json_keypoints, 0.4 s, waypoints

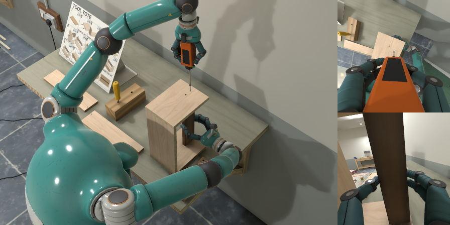R 496 94 151, -24 97 3, 97 24 -8, 53, tips 0 -37 146, 12 33 146, -12 35 146. L 477 77 536, 2 -3 -100, 54 -84 4, 35, tips 0 26 145, 12 -26 146, -12 -26 146. Base. Camera -169 -907 1605, 32 57 -76, 85 -52 -3
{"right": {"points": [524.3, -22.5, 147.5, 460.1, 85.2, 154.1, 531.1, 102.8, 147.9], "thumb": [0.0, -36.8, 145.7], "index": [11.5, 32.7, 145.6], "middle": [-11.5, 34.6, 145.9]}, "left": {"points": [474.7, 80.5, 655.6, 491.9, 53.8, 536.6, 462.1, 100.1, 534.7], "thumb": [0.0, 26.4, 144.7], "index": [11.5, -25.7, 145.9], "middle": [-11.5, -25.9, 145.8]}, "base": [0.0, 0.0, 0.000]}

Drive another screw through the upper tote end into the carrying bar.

{"right": {"points": [523.3, -22.8, 147.2, 466.6, 86.7, 153.8, 523.1, 100.6, 149.2], "thumb": [0.0, 2.4, 133.1], "index": [11.5, 0.9, 133.6], "middle": [-11.5, 3.8, 136.3]}, "left": {"points": [477.1, 95.3, 636.7, 488.3, 78.1, 516.7, 464.6, 111.7, 516.7], "thumb": [0.0, -10.5, 126.9], "index": [11.5, 2.6, 135.5], "middle": [-11.5, 4.9, 132.9]}, "base": [0.2, 1.0, -0.001]}
